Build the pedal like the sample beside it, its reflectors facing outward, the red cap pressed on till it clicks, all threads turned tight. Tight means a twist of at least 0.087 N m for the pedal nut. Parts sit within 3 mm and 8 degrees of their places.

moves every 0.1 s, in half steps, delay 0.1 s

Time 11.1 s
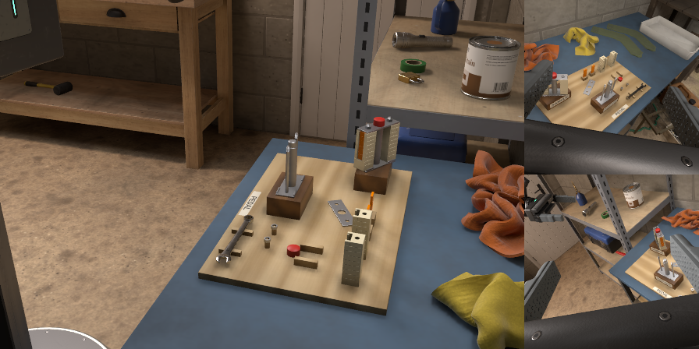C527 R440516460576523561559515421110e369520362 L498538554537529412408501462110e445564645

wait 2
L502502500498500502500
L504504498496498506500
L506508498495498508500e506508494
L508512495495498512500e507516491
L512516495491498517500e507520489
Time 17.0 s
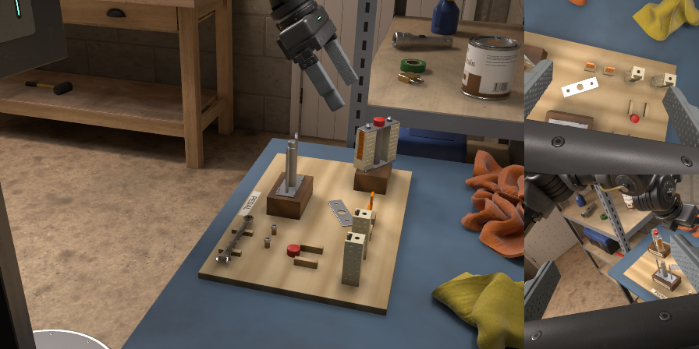C527 R444515458576523561559514420110e375520359 L535578467555582483471500404110e496510536

B527500500
hold
hold
hold
hold
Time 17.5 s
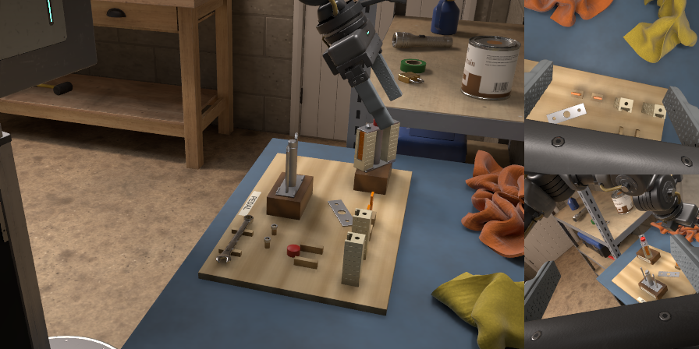C527 R458517449576523561559516421110e385519354 L549581459554583484471500404110e506509531

hold
hold
hold
hold
hold
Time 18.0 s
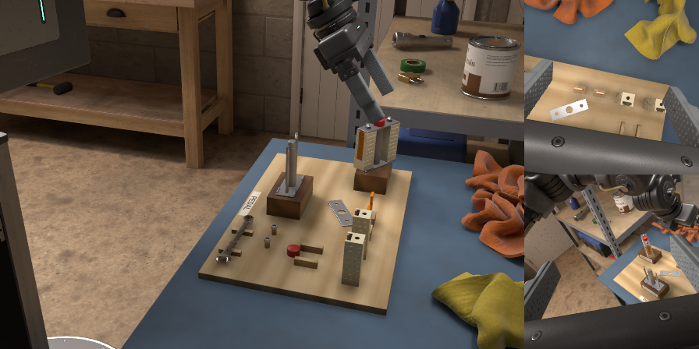C527 R457517450576523561559515421110e385520354 L548580460554583484471500404110e505510530

hold
L496486502500500500460
L504484498500500500460e492478501
L502486498500500500460e490474501
L494494502500500500460e492480501
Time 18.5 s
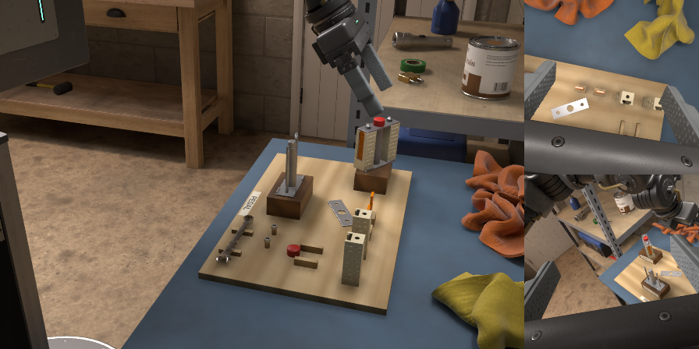C527 R455516451576523561559515420110e385520354 L547577461554582484471500404097e505508531

L490512505500500500460
L494534504500500500462
L500570502
L504598500
L502614500
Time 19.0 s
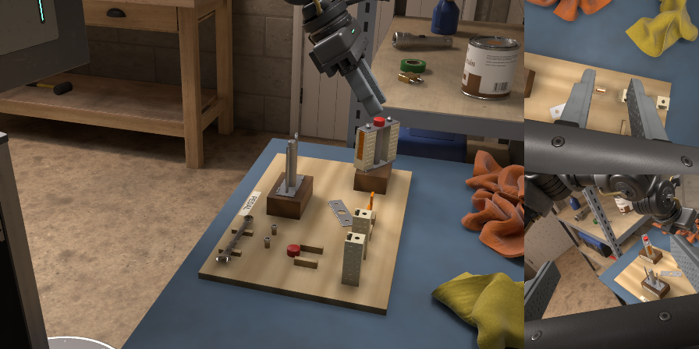C527 R455516451576523561559514421110e385520354 L545583461554582483471500404031e505509530

L500614500
L498602500
L498586502
L500556500
L500530500
